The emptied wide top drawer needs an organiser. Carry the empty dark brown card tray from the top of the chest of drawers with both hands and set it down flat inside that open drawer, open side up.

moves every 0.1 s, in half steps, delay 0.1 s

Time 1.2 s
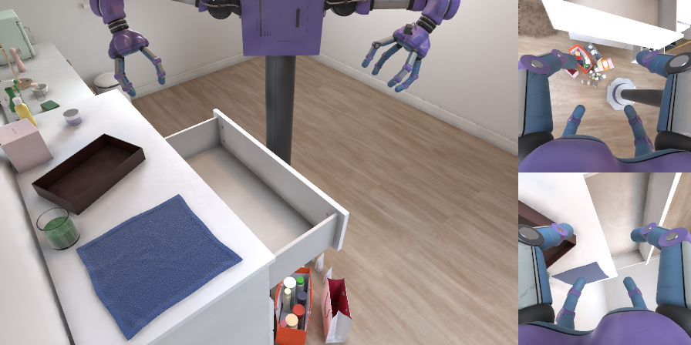C542 R401644519536587466583453469126t500422679i567500679m500567679r432500679 L604644526438575476422438506128t500578679i570500679m500430679r430500679

R487520436472500482500t500509500i488500500m500488500r512500500 L495528432484490536500t500491500i488500500m500512500r512500500
R489520438472502482500t500511500i488500500m500488500r512500500 L499530432486488536500t500490500i488500500m500512500r512500500
R487522440472504482500t500512500i488500500m500488500r512500500 L499530434484486534500t500489500i488500500m500512500r512500500
R487522442472504484500t500512500i488500500m500488500r512500500 L499532436484486534500t500488500i487500500m500513500r513500500
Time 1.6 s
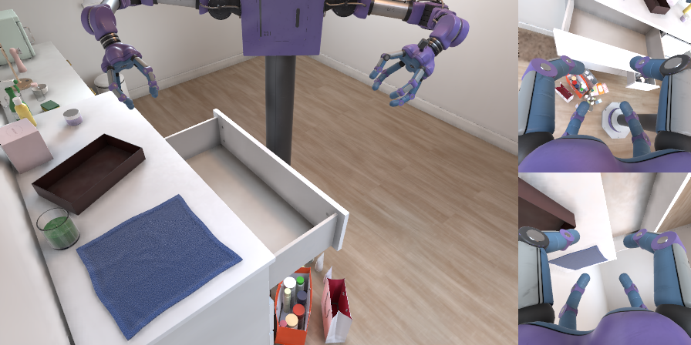C542 R398648506546573450576438479098t500436679i553500679m500553679r447500679 L603650512424554464440420509101t500566679i555500679m500445679r445500679

R487520448470506484500t500512500i488500500m500488500r512500500 L501532440486484534500t500488500i487500500m500513500r513500500
R485518450470508486500t500512500i489500500m500489500r512500500 L499532440486482534500t500487500i487500500m500513500r513500500
R487518450470510484500t500512500i495500500m500495500r505500500 L499532442486482534500t500487500i494500500m500506500r506500500
R487516454472510486500t500512500i496500500m500496500r504500500 L501532446484480532500t500487500i495500500m500505500r505500500
